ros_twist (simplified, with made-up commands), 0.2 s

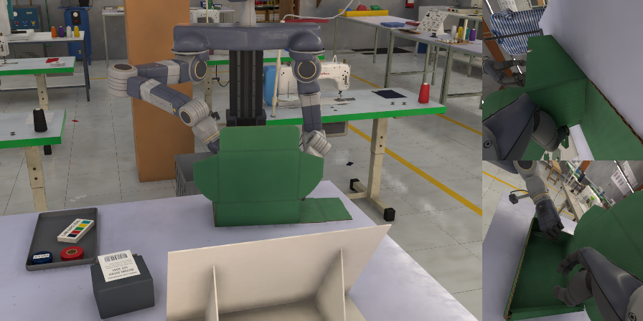R 513 -69 110, 2 -1 -100, 35 94 0, 25, tips 15 27 124, 23 67 126, 6 67 125, -9 41 66, -21 39 60. L 531 119 41, 86 8 -50, -10 100 0, 0, tips 18 -39 106, 20 -53 108, 6 -45 63, -10 -43 56, -22 -42 51. Base. Camera 1942 -94 732, -93 3 -36, 4 100 0

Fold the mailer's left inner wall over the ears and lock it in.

right_twist: {linear: {x: 0.000, y: 0.123, z: -0.007}, angular: {x: 0.01, y: 0.04, z: -0.93}}
right_gripper: {position: 0.025}
right_thumb: {thumb_x: 0.000, thumb_y: 0.000, thumb_z: 0.000}
right_index: {index_x: 0.000, index_y: -0.005, index_z: -0.005}
right_middle: {middle_x: 0.000, middle_y: 0.000, middle_z: 0.000}
right_ring: {ring_x: 0.000, ring_y: 0.000, ring_z: 0.000}
right_little: {little_x: 0.000, little_y: 0.000, little_z: 0.000}
left_twist: {linear: {x: 0.000, y: 0.000, z: 0.000}, angular: {x: 0.00, y: 0.00, z: 0.00}}
left_gripper: {position: 0.000}
left_thumb: {thumb_x: 0.000, thumb_y: 0.000, thumb_z: 0.000}
left_index: {index_x: 0.000, index_y: 0.000, index_z: 0.000}
left_middle: {middle_x: 0.000, middle_y: 0.000, middle_z: 0.000}
left_ring: {ring_x: 0.000, ring_y: 0.000, ring_z: 0.000}
left_little: {little_x: 0.000, little_y: 0.000, little_z: 0.000}
cmd_vel: {linear: {x: 0.000, y: 0.000}, angular: {z: 0.00}}
